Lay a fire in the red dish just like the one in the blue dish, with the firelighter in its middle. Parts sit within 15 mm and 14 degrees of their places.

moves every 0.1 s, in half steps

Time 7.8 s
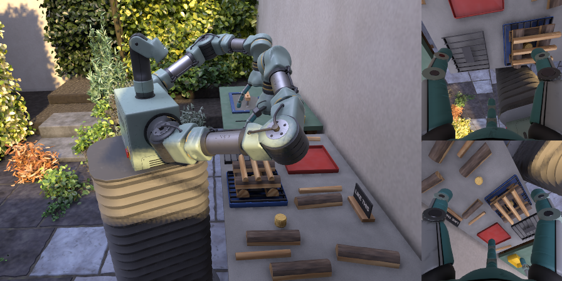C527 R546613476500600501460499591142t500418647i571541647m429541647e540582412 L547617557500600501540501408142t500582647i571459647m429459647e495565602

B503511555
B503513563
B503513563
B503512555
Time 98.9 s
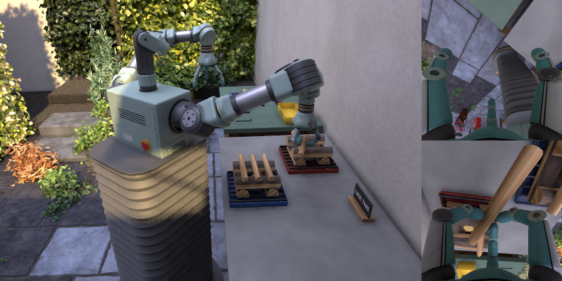C527 R591654537499600499406500533021t500477632i513510630m488511631e567565479 L494617644500600500591500459142t500582647i571459647m429459647e424566642

R567498656504452498500
R560498642504456498500
R548508617504464498500
R537522590502472498500
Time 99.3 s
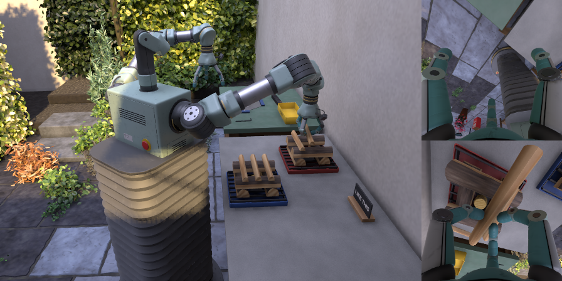C527 R602655561499600499400500508021t500477632i513510630m488511631e570569504 L495617644500600500591500459142t500582647i571459647m429459647e424566642

R524538560502480498500
R515544535
R505538516
R500526504
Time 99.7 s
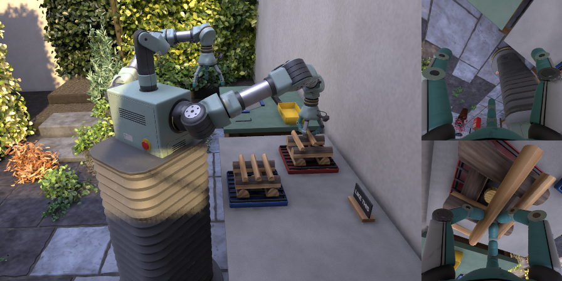C527 R606662569500600500400500500021t500477632i513510630m488511631e571575514 L494617644500600500591500459142t500582647i571459647m429459647e424566642

R498512500
hold
hold
hold
R496502500
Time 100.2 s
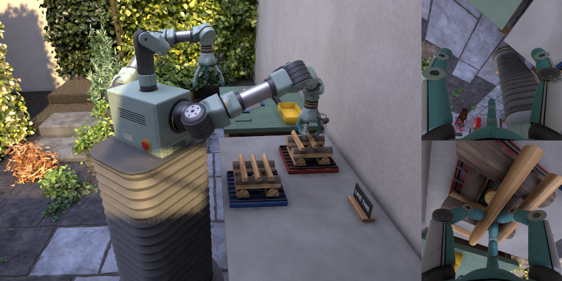C527 R606664570500600500400500500021t500477632i513510630m488511631e571576514 L494617644500600500591500459142t500582647i571459647m429459647e424566642

R494508500
R494514500
R494516500e505520510
R496514500e505520510
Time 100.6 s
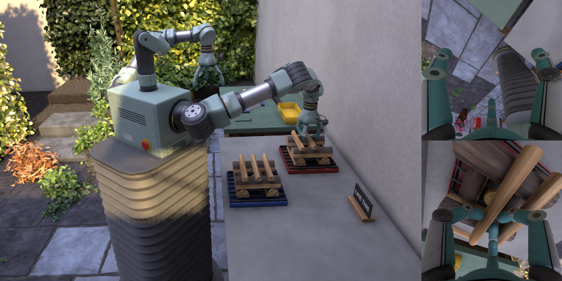C527 R606666570500600500400500500021t500477632i513510630m488511631e571577515 L494617644500600500591500459142t500582647i571459647m429459647e424566642

Rt500504498i499497499m501497499e505518508
R498502500t500501500i500499500m500499500
Rt500499500i501500500m499500500
Rt500498500i502501500m498501500
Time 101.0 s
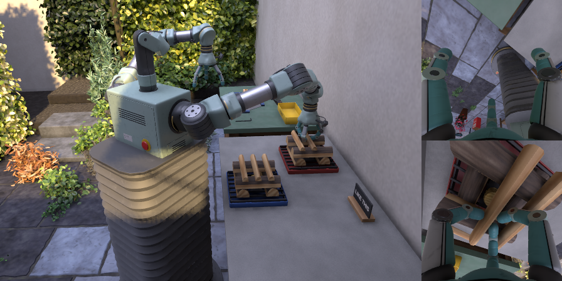C527 R606667570500600500400500500022t500477632i513511630m488511631e572579515 L494617644500600500591500459142t500582647i571459647m429459647e424566642

Rt500496500i504502500m496502500
Rt500495500i505502500m495502500
R496496498i507503501m492503501
Rt500499500i506502502m493502502
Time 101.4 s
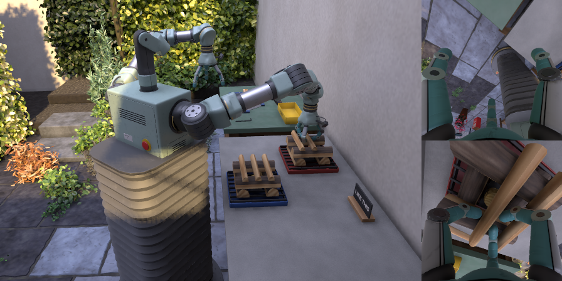C527 R606668570500600500400500500032t500472632i518513630m483513631e572579515 L495617644500600500591500459142t500582647i571459647m429459647e424566642

Ri505501502m494501502
R496486498
R498472498500498500500t500497500i505502501m494502501
R503450490500490500500m495502500
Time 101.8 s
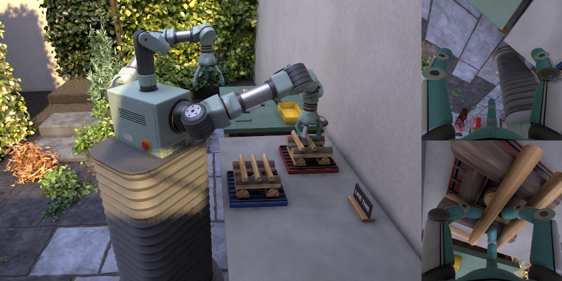C527 R606666570500600500400500500039t500472632i523514632m477514633e571578514 L494617644500600500591500459142t500582647i571459647m429459647e424566642

R511432479500480500500t500497500i504502500
R521422462500466500500
R530424450500454500500
R538440441498446500500
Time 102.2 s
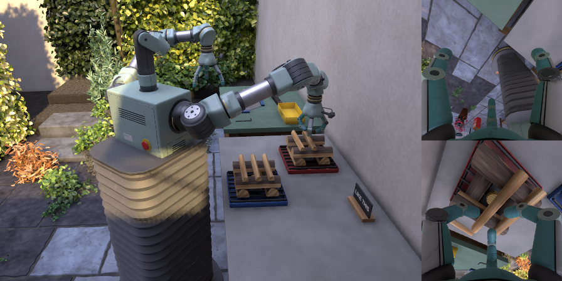C527 R609655565500600500401500483047t500469632i527516632m473516632e570573510 L494617644500600500591500459142t500582647i571459647m429459647e424566642

R540460441498444500500
R536480447498448500500
R529494456500456500500
R518500471500470500500
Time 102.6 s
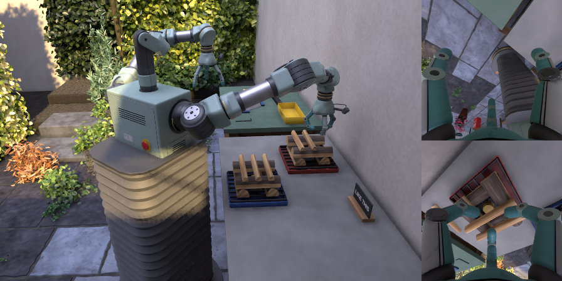C527 R616651556500600500411500455047t500469632i527516632m473516632e571572504 L495617644500600500591500459142t500582647i571459647m429459647e424566642

R511502481500482500500
hold
hold
R496498498
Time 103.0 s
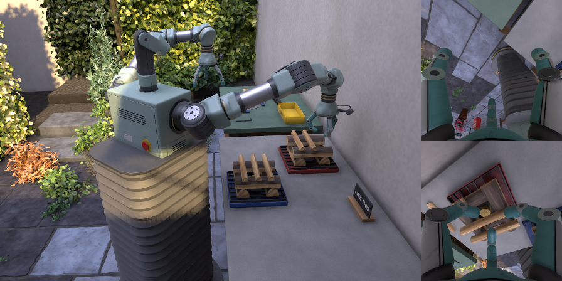C527 R618651554500600500415500448047t500469632i527516632m473516632e572573503 L494617644500600500591500459142t500582647i571459647m429459647e424566642

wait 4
R496496498
R494496498
hold
hold
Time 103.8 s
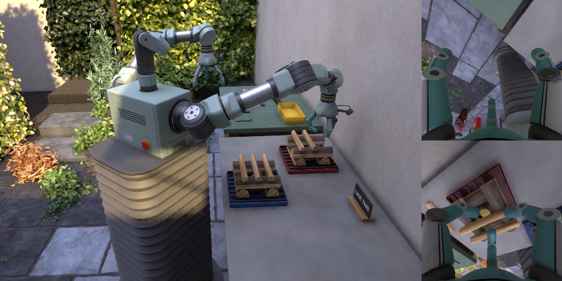C527 R617652554500600500415500448047t500469632i527516632m473516632e572573503 L494617644500600500591500459142t500582647i571459647m429459647e424566642

hold
B500500501
B502502511
B505505527
B507508540
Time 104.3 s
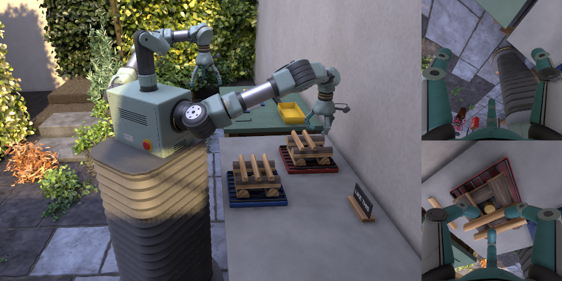C527 R616652563500600500417500444047t500469632i527516632m473516632e572573508 L489616647499600500593501464142t500582647i571459647m429459647e420566643

B508508540
B506505527
B504502516
B505499519
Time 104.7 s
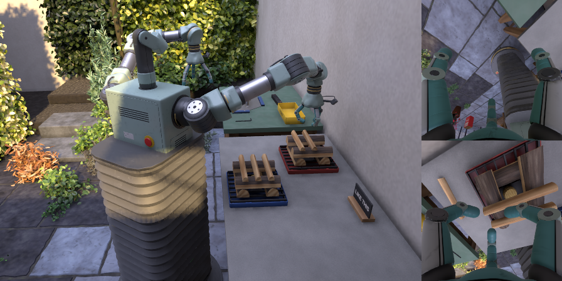C527 R611651581500600499421500438047t500469632i527516632m473516632e572573523 L478617656500600499596500471142t500582647i571459647m429459647e410566644

R503498486 B511497535
B517496552
B521497562
B521498564
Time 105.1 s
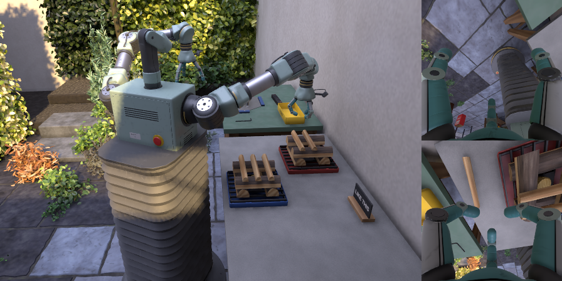C527 R609652604500600500430500429047t500469632i527516632m473516632e576574545 L468616661499600500598501482142t500582647i571459647m429459647e400566644

B519498557
B514498543
B507499523
hold
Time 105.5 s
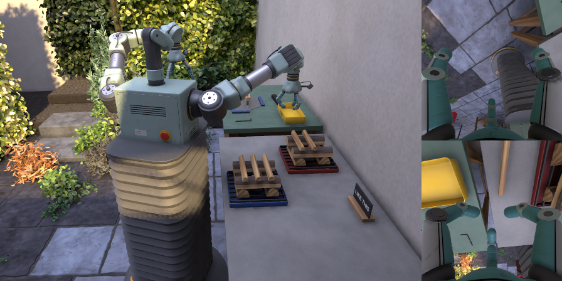C527 R600652631500600499439500421047t500469632i527516632m473516632e576573566 L453617671500600499600500495142t500582647i571459647m429459647e388566643

hold
hold
hold
hold
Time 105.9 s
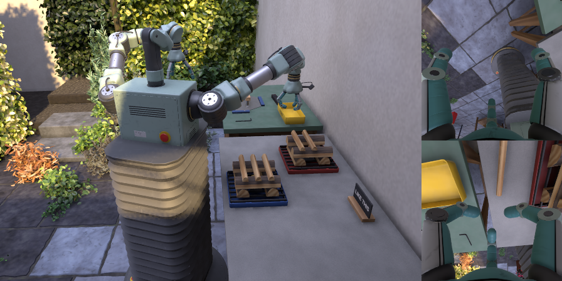C527 R601651629500600500439500421047t500469632i527516632m473516632e576573566 L453616669500600500600500495142t500582647i571459647m429459647e388566643

hold
hold
hold
hold
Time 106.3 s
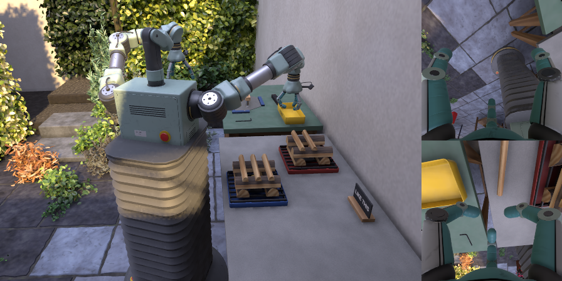C527 R601652630500600500439500421047t500469632i527516632m473516632e576573566 L453617670500600500600500495142t500582647i571459647m429459647e388566643

hold
hold
hold
R513502485500484500500
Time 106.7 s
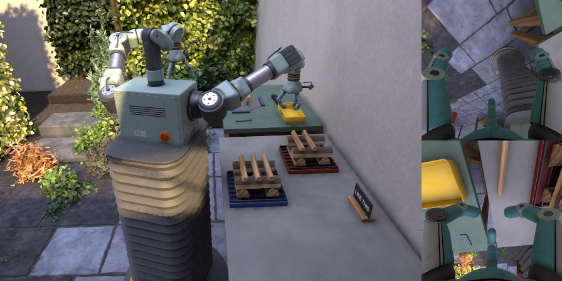C527 R601652630500600500439500421047t500469632i527516632m473516632e576573566 L453617670500600500600500495142t500582647i571459647m429459647e388566643

R534508467500466500500
R564520443500440500500
R581528432500424500500 L498496496
R576534436500426500500
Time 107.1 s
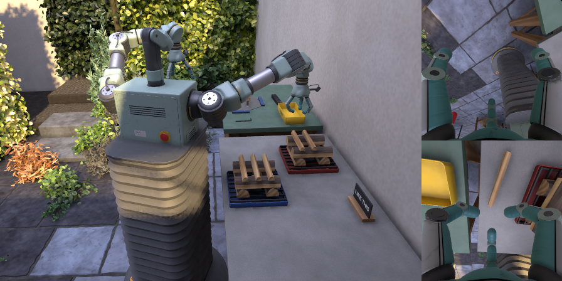C527 R611655622500600500468500405047t500469632i527516632m473516632e579576561 L453617670500600500600500495142t500582647i571459647m429459647e388566643

R557534450500442500500
R530530470500466500500
R511522485500484498500
R500516496
